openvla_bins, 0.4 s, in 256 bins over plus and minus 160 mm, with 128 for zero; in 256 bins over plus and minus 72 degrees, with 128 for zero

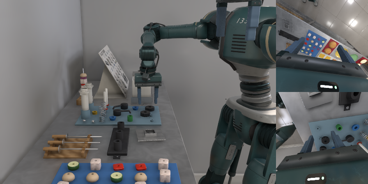R 42 39 1201, 1 94 34, -100 3 -7, 59. L 234 -142 671, 0 96 27, 28 26 -92, 110. Base. Camera 1341, 0 -96 -27

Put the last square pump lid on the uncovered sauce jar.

131 167 66 124 126 127 136 128 128 128 128 128 128 255 128 128 128
